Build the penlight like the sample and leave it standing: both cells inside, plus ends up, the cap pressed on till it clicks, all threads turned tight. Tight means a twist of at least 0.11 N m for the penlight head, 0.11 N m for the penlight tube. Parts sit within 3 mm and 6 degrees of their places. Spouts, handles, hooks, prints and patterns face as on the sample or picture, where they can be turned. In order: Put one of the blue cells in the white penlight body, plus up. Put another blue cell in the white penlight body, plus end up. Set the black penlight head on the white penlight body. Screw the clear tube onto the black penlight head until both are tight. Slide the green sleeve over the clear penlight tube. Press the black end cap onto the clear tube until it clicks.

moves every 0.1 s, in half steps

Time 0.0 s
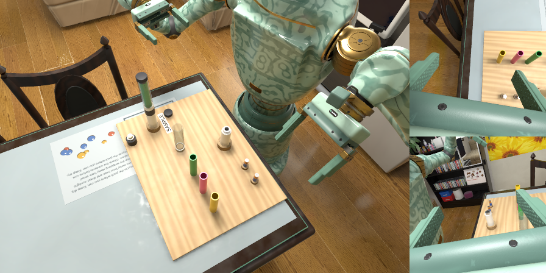C557 R473627423567510426425504433110e462677502 L541620315443573462466521592110e626628325

hold
B499503500
B495510499
B491519497
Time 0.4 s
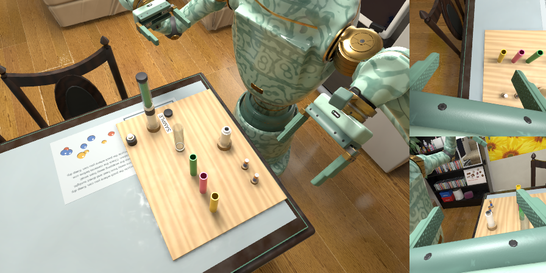C557 R475627423566510426425504434110e464677502 L543620314443573462466521592110e628628325

B487527496
R504498499 L504500499 B483534495
B480539495
B479541495
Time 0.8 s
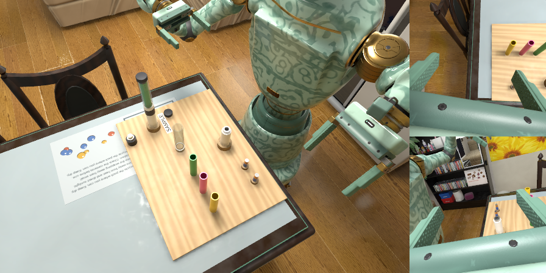C557 R492627418565510425424504435110e480677498 L558620309442573463468521592110e641628319

B480542495
B481540494
B483536495
B486529496
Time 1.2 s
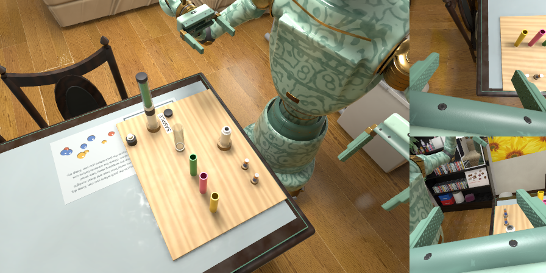C557 R509627413564510424423504436110e499677493 L574620302442573464469521593110e657628311

B489521497
B493513498
hold
hold
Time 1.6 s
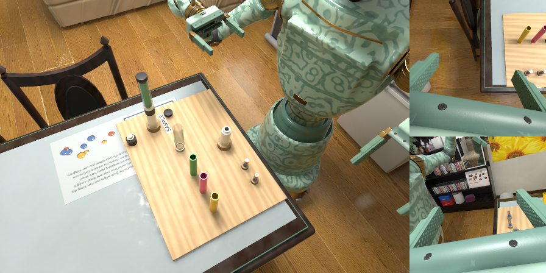C557 R514627412564510424423504436110e506677491 L578620301442573465470521593110e663628308

hold
hold
L503498500
hold
hold
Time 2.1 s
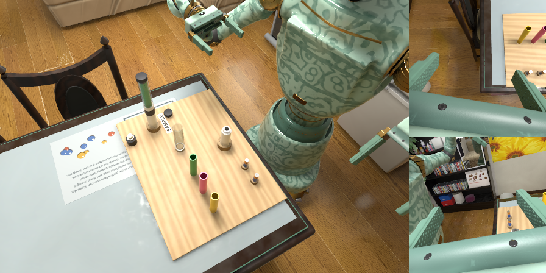C557 R513627412564510424423504436110e505677491 L577620301442573465470521593110e663628309

R500502500e497496512 L500502500
R499516498e489490541 L499516498e513500500
R499532498e484492558 L499534498e520508500
R500538500e483500553 L500540500e515520496
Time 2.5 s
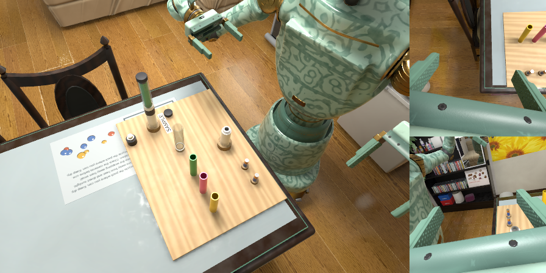C557 R513631412564510424423504436110e504676499 L577624301442573465469521593110e665629309

R501534502e485502544 L500534500e508524497
R502520503e490494533 L502518503e506514498
R504504505e494486522 L505502504
Re498490511 L505496504
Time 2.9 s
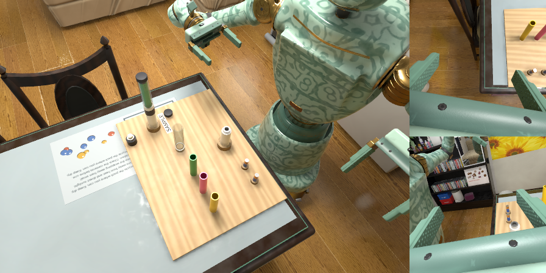C557 R513636412564510423423504436110e501675506 L577629301442573464470521593110e666632308

hold
hold
hold
L480518507504504499460
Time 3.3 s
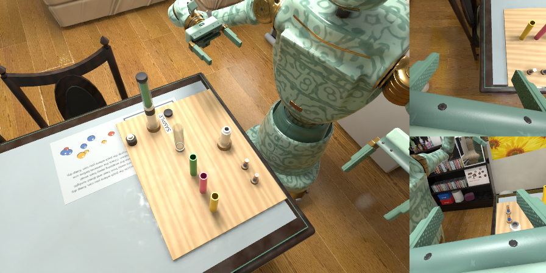C557 R513636412564510424423504436110e501674507 L577629301442573465470521593110e667632308

L458538517509506498460
L438558527510510497460
L428572537513512498464
L425580547513514498500
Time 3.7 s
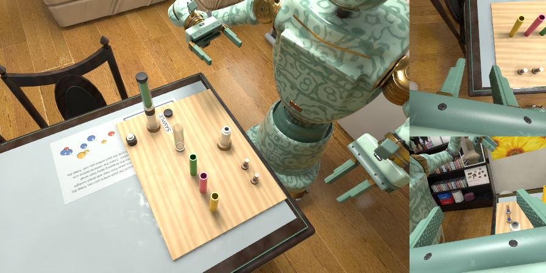C557 R513636412564510423423504436110e501675507 L565641307441577475477514596034e656638305

L427582553512516496500
L434582558509516496500
L440582563509516496500
L446582568509516496500
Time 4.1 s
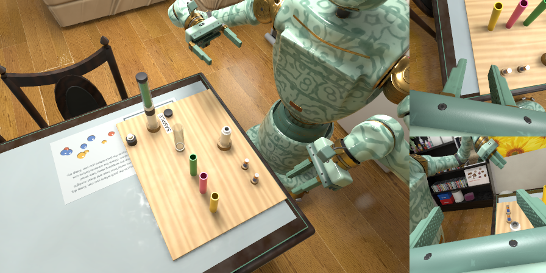C557 R513636412564510423423504436110e501674507 L550659319442581488489506599034e642650304

L452584572506518495500
L460586576506520495500
L468582577506520495500
L478566564505518496500
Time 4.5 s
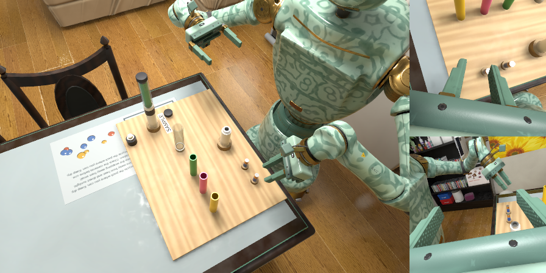C557 R513636412564510423423504436110e501674507 L540678335445583501503501600034e632662309

L488550550503514498500e483542523
L495526526
hold
L503500500
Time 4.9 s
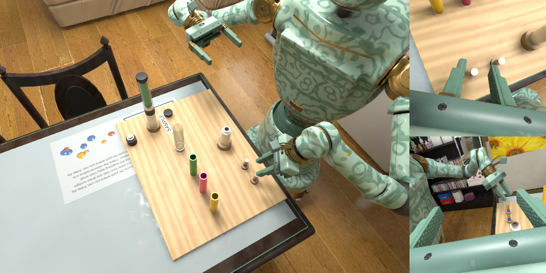C557 R513636412564510424423504436110e501674507 L538685342446584505509500600034e629668312

hold
L500500500
L498512501
L500528503
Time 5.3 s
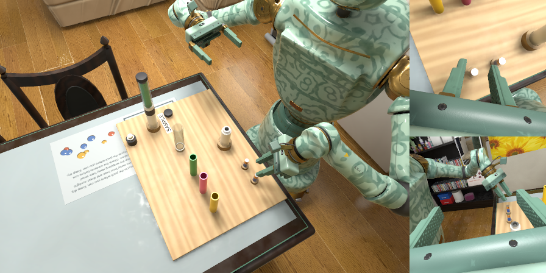C557 R513636412564510423423504436110e501674507 L538686342446584505509500600034e630669312

L500548503
L497560502
L498552501
L501534502
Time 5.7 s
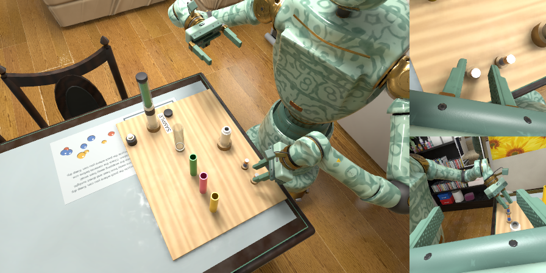C557 R513636412564510423423504436110e501674507 L538698342446584505509499600034e632675316

L503516500
hold
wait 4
L501498502
hold
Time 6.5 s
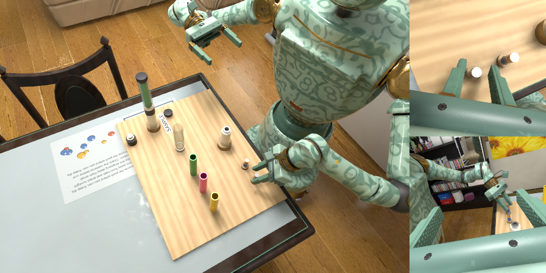C557 R513636412564510423423504436110e501674507 L538700342446584505509500600034e633676316

hold
L500498500500500500476
hold
hold
hold
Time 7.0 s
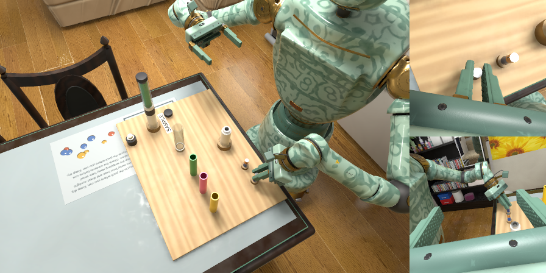C557 R513636412564510423423504436110e501674507 L538700342446584505509500600013e633676316

L501496502
L501482502500500500497
L497466500500500500497
L478458494499498496506
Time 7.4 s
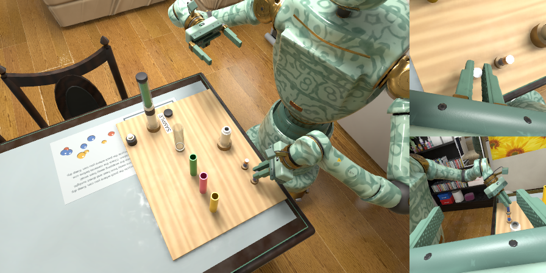C557 R513636412564510423423504436110e501674507 L537695342446584505509500600013e632674315

L458456494500496493500
L446450516500496490500
L446444541500494490500
R501498502 L457444565499492488500
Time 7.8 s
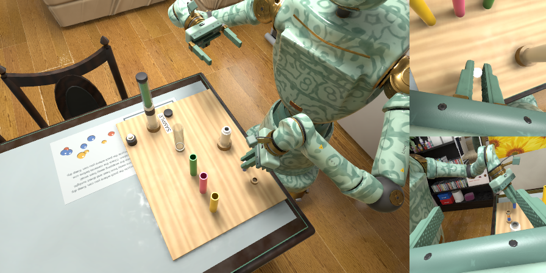C557 R513636412564510424423504436110e501674507 L526684348453588503505499600013e614665314

L471450580500494487500
L481456587502494489500
L486460591502494489500e416444529
L489466588499494488500e421444535
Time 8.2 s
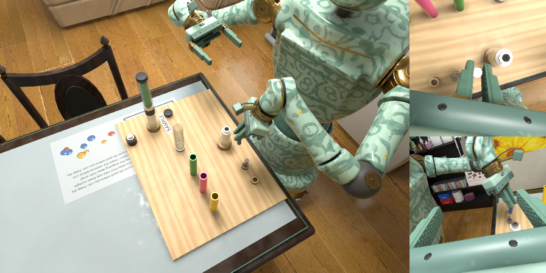C557 R513636412564510424423504436110e501674507 L522675367461592501500499600013e593652318

L491474577500494490500
L491482554501496494500
L490488530500498497500
L495494514
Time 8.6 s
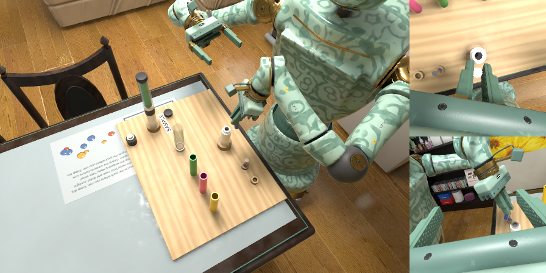C557 R513636412564510424423504436110e501674507 L520671378465594499497500600013e583644324

L498498504
L500498500500500500500
hold
hold
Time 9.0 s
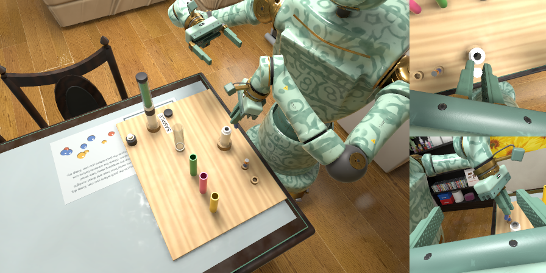C557 R513636412564510423423504436110e501674507 L519671378466594499497500600013e582643325

L490504500
L477508500
L467510500
L466512501
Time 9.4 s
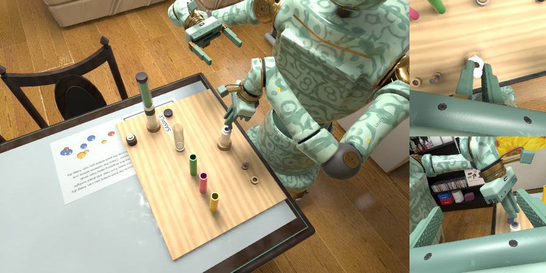C557 R513636412564510423423504436110e501674507 L514673378466594499497500600013e580645327

L478512501501500502500
L493508500502500503500
L502504499500500510500
L506504501499500518500
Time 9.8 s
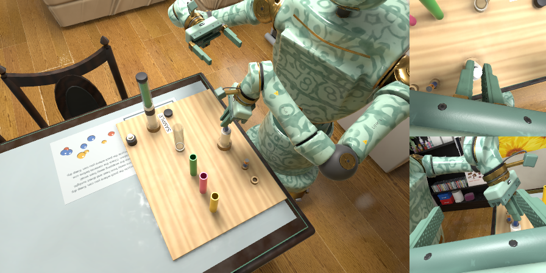C557 R513636412564510423423504436110e501674507 L512675377461592500497499600013e580648328

L510504503498500524500
L511504502499500526500
L511514502500500520500
L507524500498500511500e521544501
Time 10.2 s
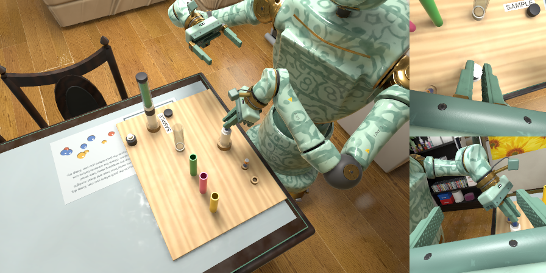C557 R513636412564510423423504436110e501674507 L514678378446584499497499600013e586657326

L503528500e515536506
L501526502e511524504
L501516502e506512501
hold
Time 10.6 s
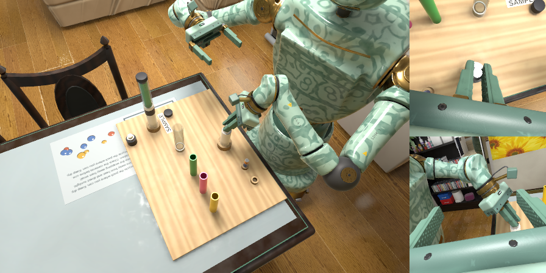C557 R513636412564510423423504436110e501674507 L514682378446584499497500600013e588662327

L500498500501500502500
hold
hold
L501500502500500500521
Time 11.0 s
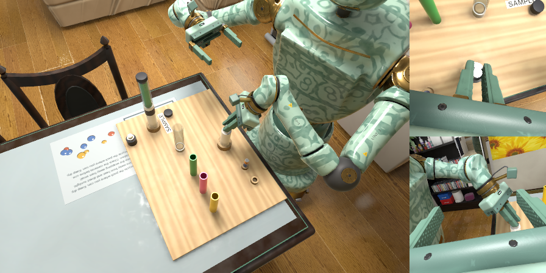C557 R513636412564510423423504436110e501674507 L514682378445584499497499600013e589663327

hold
hold
L500498500
L502496499
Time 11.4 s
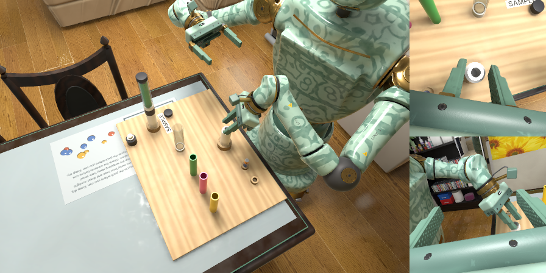C557 R513636412564510423423504436110e501674507 L514682378445584499497499600034e589663327

L507488500
L514480499
L529476485500502500500
L546478468499506498500
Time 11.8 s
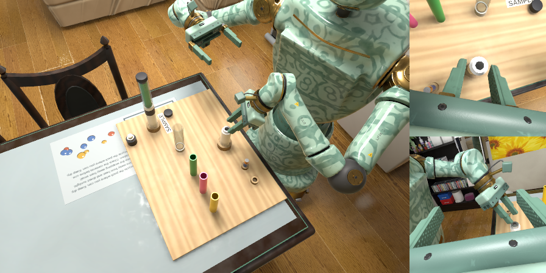C557 R513636412564510423423504436110e501674507 L519678375445584500498499600034e590660324

L550500447499508498500
L546528435500508500500e583534464
L540552434500508500500e591552478
L532566440499508498500
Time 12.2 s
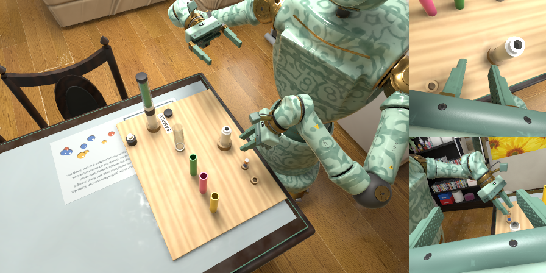C557 R513636412564510423423504436110e501674507 L528686362446584503505499600034e607666316

L523568455499508498500
L517566469498506501500
L509550483498504501500
L504532495
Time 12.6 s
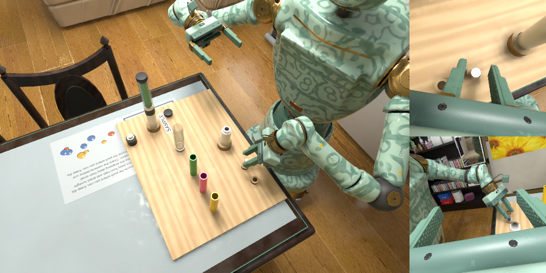C557 R513636412564510423423504436110e501674507 L531698356446584505509500600034e620674317

L502514499
L501504502
hold
hold
R496498511501500502460 L501498502500500500476
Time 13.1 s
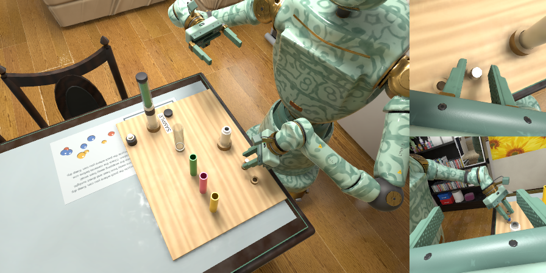C557 R513636412564510424423504436108e501674507 L531700356446584505509500600034e621674317

R488494527504502502460 L500496500
R471494547508502504467 L500480500
R456494564512504506500 L497464500
R438500570513504508500 L480460493499498496500
